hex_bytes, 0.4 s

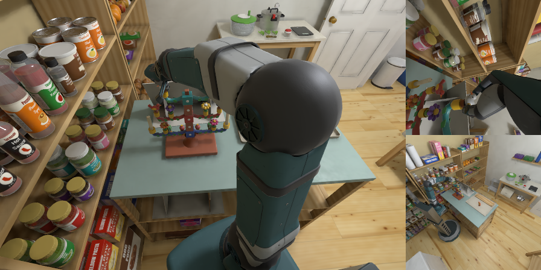R -150 406 601, 13 87 48, -81 -19 56, 10, tips 15 29 125, 15 63 126, 7 45 64. Base. Head -23 49. Camera 776, 0 75 66, 100 0 0

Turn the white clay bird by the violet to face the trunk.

800800800800800800C7D7FD7C07F280F8537F78017DF856800800800800800
